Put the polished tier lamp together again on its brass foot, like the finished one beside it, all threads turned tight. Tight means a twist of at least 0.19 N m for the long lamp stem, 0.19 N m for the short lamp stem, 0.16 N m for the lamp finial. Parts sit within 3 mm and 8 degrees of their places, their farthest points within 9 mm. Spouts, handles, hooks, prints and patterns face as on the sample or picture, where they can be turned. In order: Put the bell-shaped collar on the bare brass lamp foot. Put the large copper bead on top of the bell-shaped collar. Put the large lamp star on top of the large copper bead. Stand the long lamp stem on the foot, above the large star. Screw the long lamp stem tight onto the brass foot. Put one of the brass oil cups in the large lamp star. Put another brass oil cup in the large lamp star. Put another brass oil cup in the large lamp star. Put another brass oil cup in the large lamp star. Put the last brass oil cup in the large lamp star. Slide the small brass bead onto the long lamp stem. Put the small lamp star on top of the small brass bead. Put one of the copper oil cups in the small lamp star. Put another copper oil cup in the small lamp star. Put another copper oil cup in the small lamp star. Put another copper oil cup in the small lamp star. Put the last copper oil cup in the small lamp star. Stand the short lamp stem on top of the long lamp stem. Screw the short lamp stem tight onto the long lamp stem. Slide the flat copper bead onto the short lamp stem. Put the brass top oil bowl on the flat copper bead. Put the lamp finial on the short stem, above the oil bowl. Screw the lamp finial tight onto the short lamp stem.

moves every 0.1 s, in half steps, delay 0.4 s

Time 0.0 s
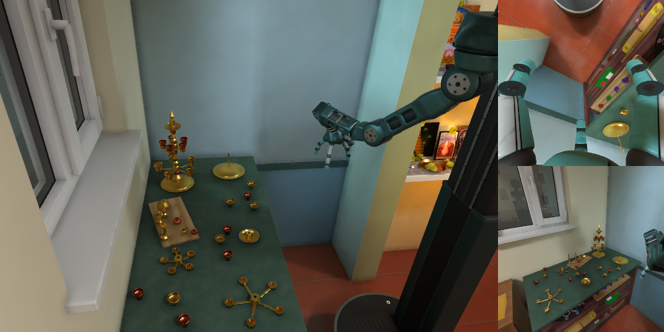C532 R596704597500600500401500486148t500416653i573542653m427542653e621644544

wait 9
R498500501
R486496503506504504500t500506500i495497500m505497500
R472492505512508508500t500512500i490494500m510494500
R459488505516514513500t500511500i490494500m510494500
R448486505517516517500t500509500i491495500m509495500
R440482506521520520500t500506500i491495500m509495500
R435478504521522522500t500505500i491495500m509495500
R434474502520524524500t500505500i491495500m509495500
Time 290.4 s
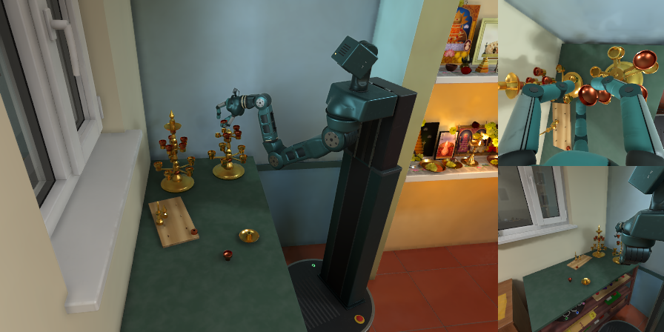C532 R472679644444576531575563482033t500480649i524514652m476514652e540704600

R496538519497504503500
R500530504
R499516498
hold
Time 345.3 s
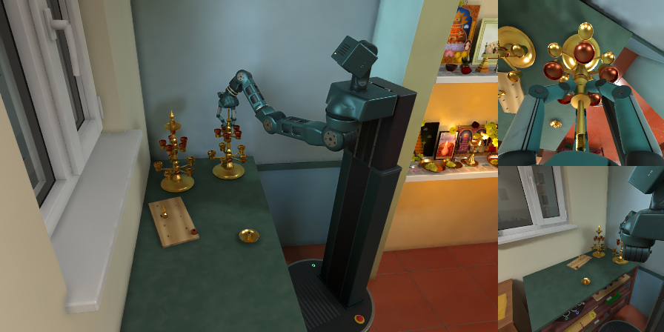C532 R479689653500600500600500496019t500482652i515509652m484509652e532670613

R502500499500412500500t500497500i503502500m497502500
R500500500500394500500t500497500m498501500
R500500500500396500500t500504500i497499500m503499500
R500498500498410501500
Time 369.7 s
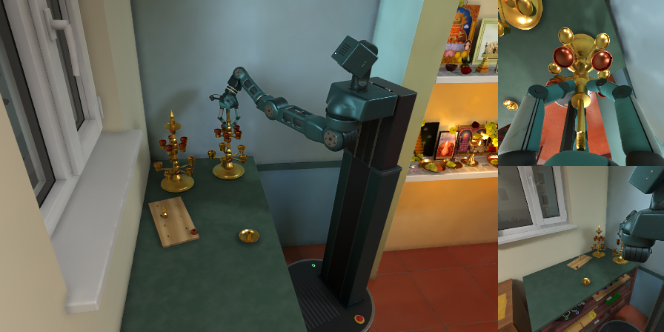C532 R479690653500600500579500561021t500481653i516509652m484509652e533653617

R500498500500604500500t500504498i496498498m504497498
R500498500500606500500t500499500i500500501m500500501
R500498500500578500500i501501500m499500500
Rt500498500i501501500m499501500
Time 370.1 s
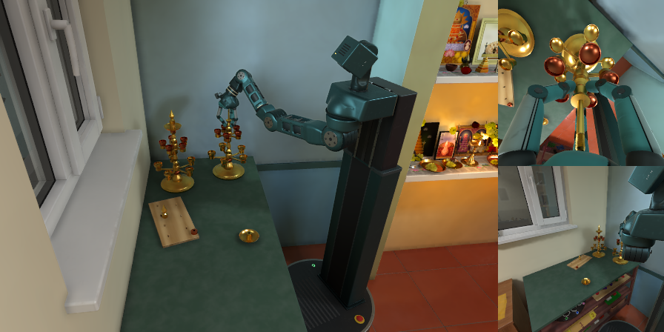C532 R479690653500600500599500514019t500481652i515509652m485509652e533666615

Rt500498500i502501499m498501499
Rt500497500i503502500m497501500
Rm498501499
Ri502501500m498501500
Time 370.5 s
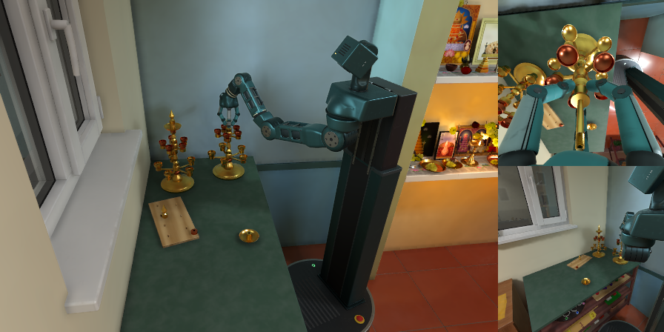C532 R479689653500600499589500453022t500480652i516509652m484509653e530674610

Rt500499500m498501500
R500500500500472500500i501501500
R500500500500430500500
R503500501500402500500
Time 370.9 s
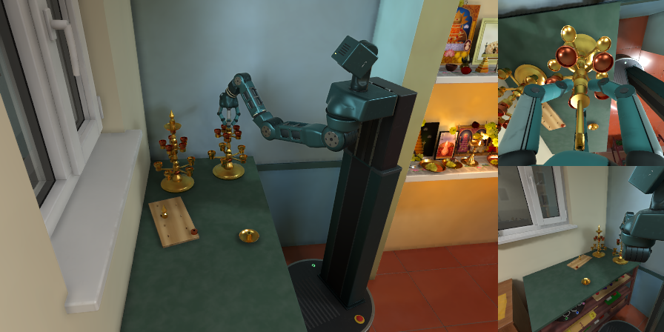C532 R479690653500600499588500453028t500477652i519511652m481511652e530674610

R503500501500394500500
R500500500501402502500t500505500i497498500m504498500
R500498500499416503500
R500498500498426501500t500505500
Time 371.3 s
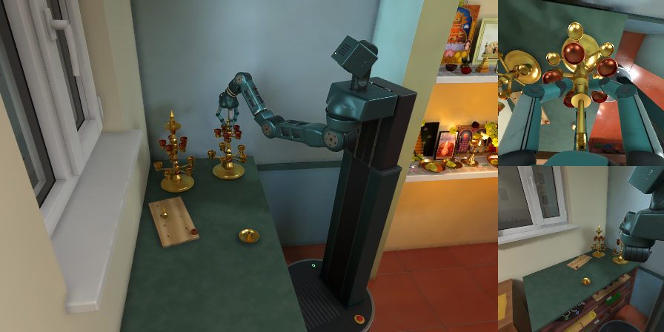C532 R479690653501600500599499484030t500476652i520512652m480512652e531673612

R500498500500450500500t500499500i496498500m504498500
Rt500499500m504498501
R500502500500520500500i496498500m503498500
R500502500500558500500t500504499i498499499m503499499
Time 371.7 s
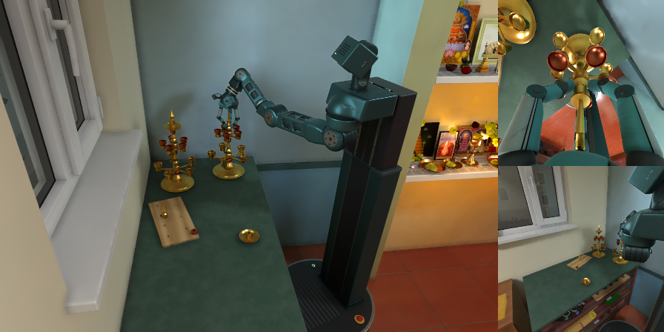C532 R479690653500600500587500549024t500480653i518510652m483510652e533661616

R500502500500582500500t500507497i494496496m506496495
R500502500500596500500t500510496i490494494m511494493
R500502500500602500500t500506497i493496496m507496496
R500500500500606500500t500501500i499499500m502499500
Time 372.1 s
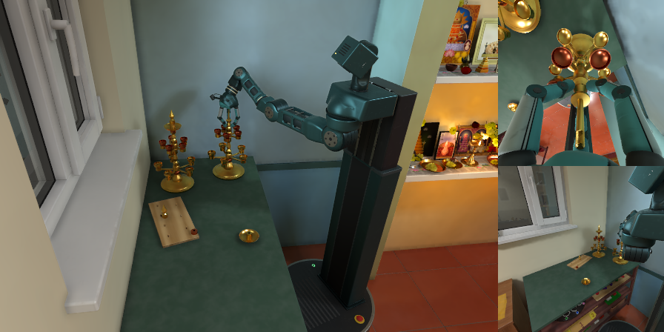C532 R479689653500600500585500553021t500479653i516509653m485509653e533655617

R500500500500598500500t500498501i501501501m499500501
R500500500502556499500t500497501i502501501m499501501
R500500500502506499500t500497500i503502500m498501500
R500502500500452500500t500497500i503502500m498501500
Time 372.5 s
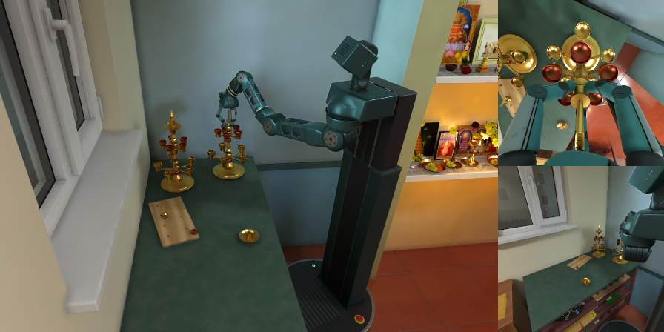C532 R479690653500600499599500486019t500481652i515508651m485509652e532670613

R500502500500414500500t500497500i504502500m497502500
R500498500500396500500m496502500
R500498500500396500500t500505499i497498500m504498499
R500498500498408501500
